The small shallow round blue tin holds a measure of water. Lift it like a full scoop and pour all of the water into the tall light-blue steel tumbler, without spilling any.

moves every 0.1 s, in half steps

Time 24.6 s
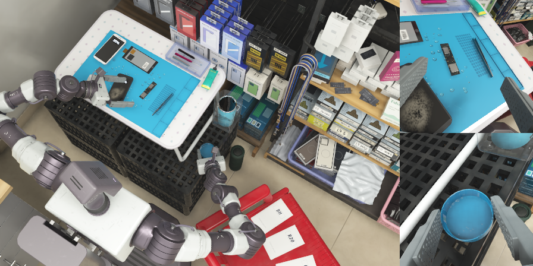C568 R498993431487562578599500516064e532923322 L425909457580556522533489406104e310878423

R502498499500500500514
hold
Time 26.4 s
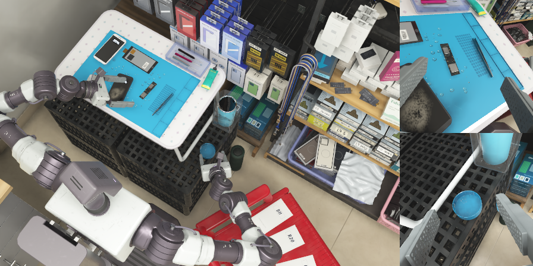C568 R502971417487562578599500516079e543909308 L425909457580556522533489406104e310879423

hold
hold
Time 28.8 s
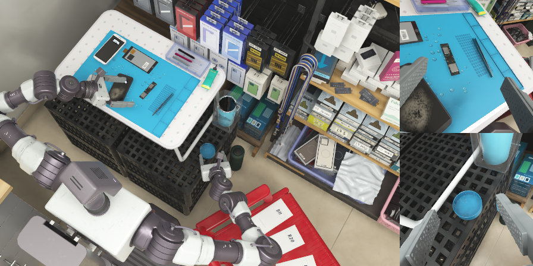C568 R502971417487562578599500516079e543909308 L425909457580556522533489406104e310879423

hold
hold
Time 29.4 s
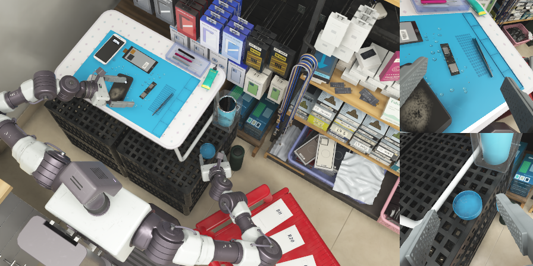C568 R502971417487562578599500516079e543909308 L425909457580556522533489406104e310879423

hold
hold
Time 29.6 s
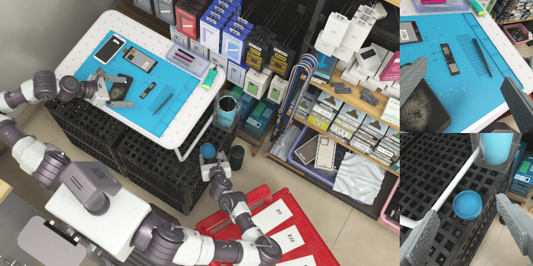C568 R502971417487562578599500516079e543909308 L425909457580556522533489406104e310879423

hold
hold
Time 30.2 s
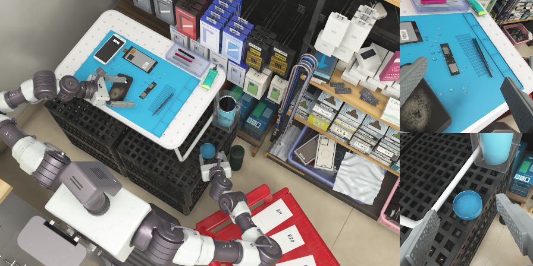C568 R502971417487562578599500516079e543909308 L425909457580556522533489406104e310879423

hold
hold
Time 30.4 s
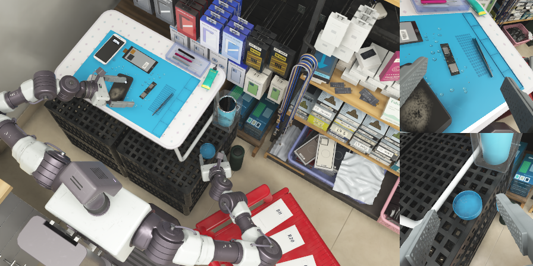C568 R502971417487562578599500516079e543909308 L425909457580556522533489406104e310879423

hold
hold
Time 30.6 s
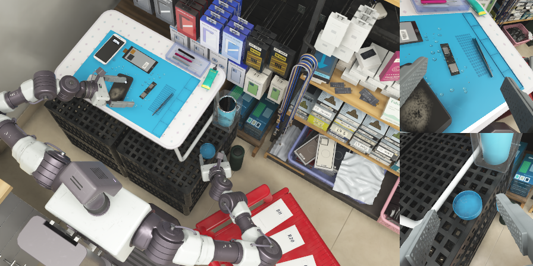C568 R502971417487562578599500516079e543909308 L425909457580556522533489406104e310879423

hold
hold
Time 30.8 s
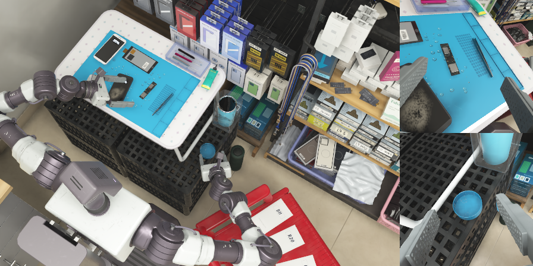C568 R502971417487562578599500516079e543909308 L425909457580556522533489406104e310879423

done
